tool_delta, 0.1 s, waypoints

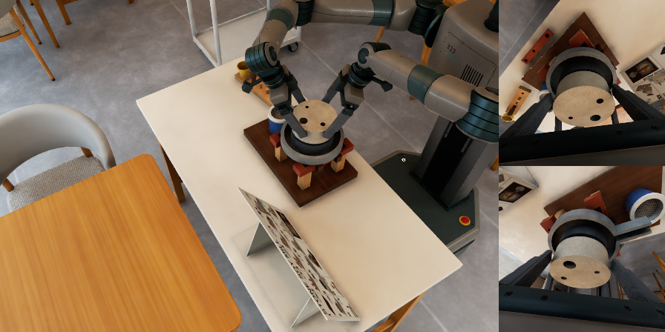R 125 997 915, 48 88 -5, 7 2 100, 128. L 200 996 910, -38 92 2, -5 0 -100, 128. Base. Camera 1258, -3 81 59, 100 4 0

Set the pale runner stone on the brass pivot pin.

R497500512498498500490 L495500509499495501490 B499501500
